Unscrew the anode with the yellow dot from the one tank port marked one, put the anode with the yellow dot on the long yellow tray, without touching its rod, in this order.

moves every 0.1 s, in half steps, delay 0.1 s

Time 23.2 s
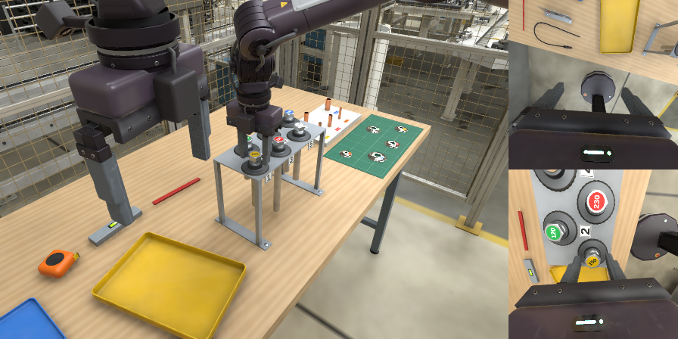C536 R497605407500600500574500433046e567509391 L474552318500600500549500587110e505471248

R503498497500610500500
R503498497500608500500
R503500497500608500500
R503498497501608499500e489516494
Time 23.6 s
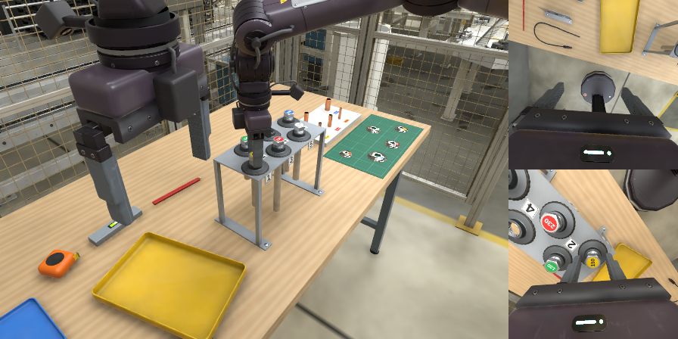C536 R497605407500600500500500400046e568515393 L474552318500600500549500587110e505471248

R503498497501608499500e489504494
R502498496500608500500e489498491
R502498496500610500500
R503498497500610500500e490504492
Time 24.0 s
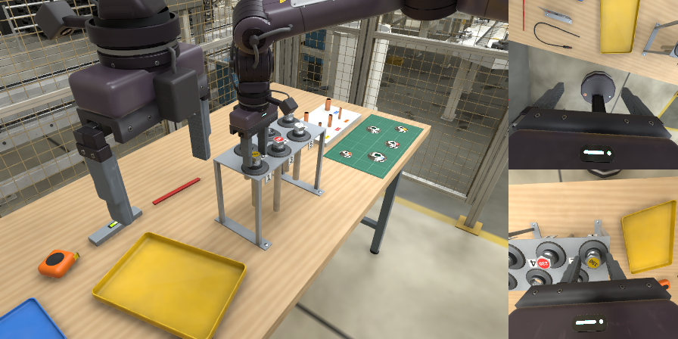C536 R497605407500600500426500433046e567515392 L474553318500600500549500587110e505471248

R506500497500608500500
R503498497500608500500e492500494
R504500496500608500500
R503496497501608499500e488506489
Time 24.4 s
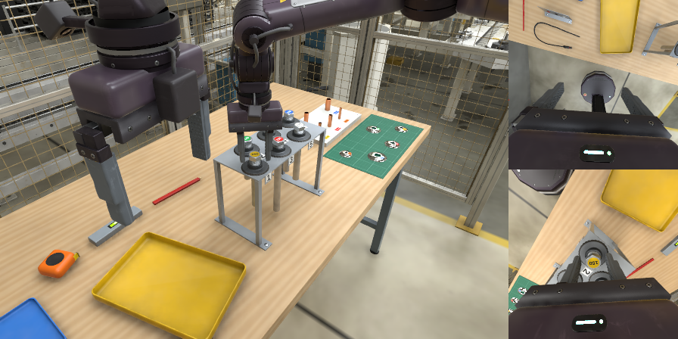C536 R497605407500600500401500511046e568515393 L474553318500600500549500587110e505471248

R504498499500610500500e489502488
R502496496500608500500e489500491
R504498496500608500500e492504494
R503498497500608500500e492502494
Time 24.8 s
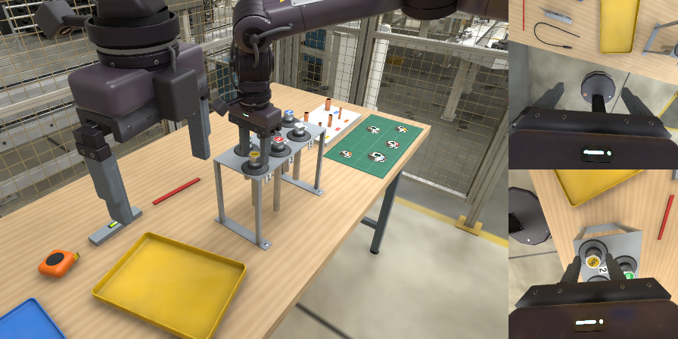C536 R497605407500600500441500581046e567515393 L474552318500600500549500587110e505471248

R503498497500608500500e490502492
R503498497500610500500e490506492
R503498497500610500500e490506492
R503500497500608500500e489502491
